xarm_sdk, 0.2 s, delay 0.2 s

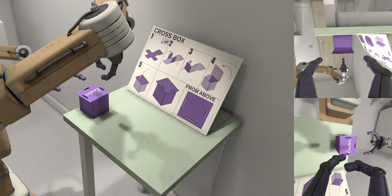R 448 -153 981, -1 34 -94, -4 94 34, 0, tips 0 0 146, 0 11 108. L 440 51 861, 5 -100 0, 100 5 -1, 109, tips 0 63 146, 0 -63 146. Base. Camera -85 -808 1454, 64 54 -55, 68 -73 7
right.set_servo_cartesian([448.0, -152.7, 980.6, 159.9, 0.0, -177.7])
right.set_gripper_position(0)
right.move_thumb(0.0, -0.1, 146.2)
right.move_index(0.0, 10.9, 108.3)
left.set_servo_cartesian([440.0, 50.6, 861.4, -98.9, 89.6, 173.8])
left.set_gripper_position(733)
left.move_thumb(0.0, 62.7, 145.9)
left.move_index(0.0, -62.6, 146.5)
base.move(0.0, 0.0, 0.0)

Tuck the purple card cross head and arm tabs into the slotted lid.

finish()
